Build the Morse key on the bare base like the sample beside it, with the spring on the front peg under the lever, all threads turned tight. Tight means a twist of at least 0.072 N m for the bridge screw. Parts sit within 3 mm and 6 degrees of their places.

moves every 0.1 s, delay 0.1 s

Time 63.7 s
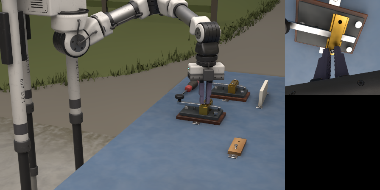C519 R549623583500600500600500507008e511547663

R500500500500514500500
R500500500500537500500
R500500500500555500500
R500500500500561500500e504518505
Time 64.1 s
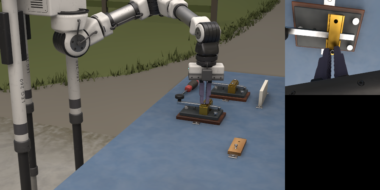C519 R549623583500600500599500484007e511548663

R500500500500563500500
R500500500500563500500
R500500500500563500500
R500500500500562500500
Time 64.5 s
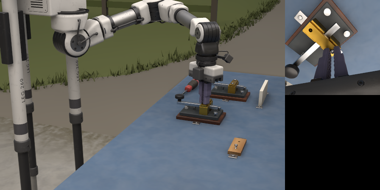C519 R549623583500600500551500414008e512555665

R500500500500562500500
R500500500501563500500
R500500500501563500500
R500501500500563501500e502514502
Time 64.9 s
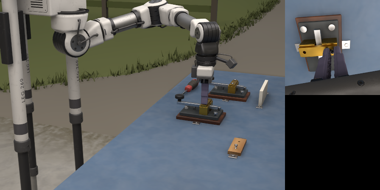C519 R549623583500600500465500406008e513559666

R500501500500563501500
R500501500500563500500
R500501500500563500500
R500501500500562500500
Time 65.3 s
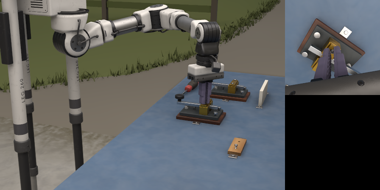C519 R549623583500600500405500468008e514564666

R500501500500562500500
R500501500501563500500
R500501500501563500500
R500501500500563501500
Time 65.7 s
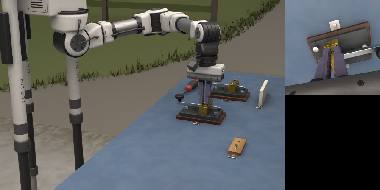C519 R550623583500600500410500543008e514567667

R500501500500563501500e501512501
R500501500500563500500
R500501500500563500500
R500501500501563500500
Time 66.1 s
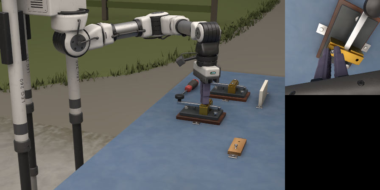C519 R550623583500600500488500599008e515571667

R500501500501562500500
R500501500500562500500
R500501500500550500500
R500501500500526500500
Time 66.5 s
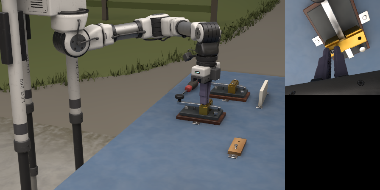C519 R550623583500600500569500572008e515572666

R500501500500508500500
hold
hold
R500501500500499500510
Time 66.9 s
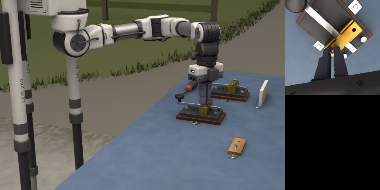C519 R550623583500600500584500554008e515573666

R500501500500499500507
hold
hold
hold
hold
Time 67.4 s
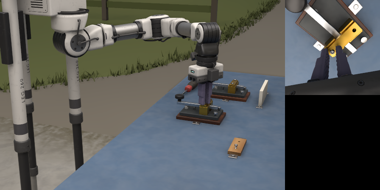C519 R550623583500600500584500554015e515573667

R500499500500488500500
R500499500500467500500
R500499500500450500500
R500500500500443500500
